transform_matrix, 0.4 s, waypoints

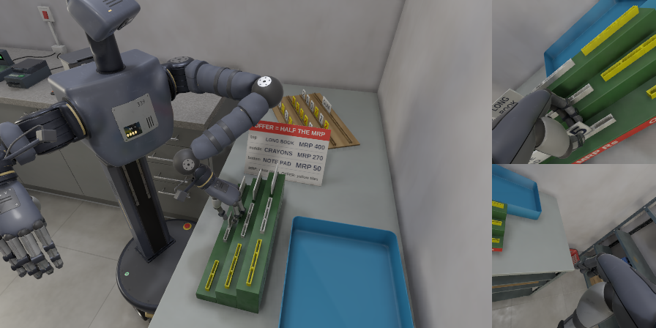R 369 -360 1155, 0 0 -100, 98 -17 0, 96, tips 15 -12 123, 21 106 124, 4 106 125, -13 107 122, -28 104 102. L 454 43 927, 6 4 -100, -88 -47 -7, 14, tips 15 -33 125, 24 -62 125, 6 -62 125, -10 -40 60, -22 -41 54. Base. Camera 884 -344 1641, -51 55 -66, 74 67 -1
right matrix: 0.175 0.985 0.002 0.369 0.985 -0.175 -0.001 -0.360 -0.001 0.002 -1.000 1.155; gripper: 0.096; thumb: 0.015 -0.012 0.123; index: 0.021 0.106 0.124; middle: 0.004 0.106 0.125; ring: -0.013 0.107 0.122; little: -0.028 0.104 0.102
left matrix: 0.475 -0.878 0.057 0.454 -0.880 -0.473 0.036 0.043 -0.005 -0.067 -0.998 0.927; gripper: 0.014; thumb: 0.015 -0.033 0.125; index: 0.024 -0.062 0.125; middle: 0.006 -0.062 0.125; ring: -0.010 -0.040 0.060; little: -0.022 -0.041 0.054
base: 0.000 0.000 0.000

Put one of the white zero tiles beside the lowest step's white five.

right matrix: 0.169 0.986 0.002 0.369 0.986 -0.169 0.001 -0.359 0.002 0.001 -1.000 1.155
left matrix: 0.475 -0.878 0.057 0.454 -0.880 -0.473 0.036 0.045 -0.005 -0.067 -0.998 0.965; gripper: 0.015; thumb: 0.015 -0.032 0.125; middle: 0.006 -0.061 0.125; ring: -0.010 -0.040 0.064; little: -0.021 -0.039 0.058
